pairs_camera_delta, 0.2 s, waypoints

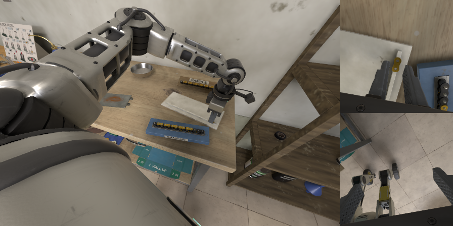R 426 125 147, 0 67 74, 78 46 -42, 110. L 181 20 506, 0 67 74, -54 62 -57, 22. Base. Head 39 48. Camera 429, 0 -67 -74

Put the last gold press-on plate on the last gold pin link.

R: position x=+0 y=+0 z=+0 | L: position x=+0 y=+1 z=+1 | base forward=+0 left=+0 turn_left=+0.0
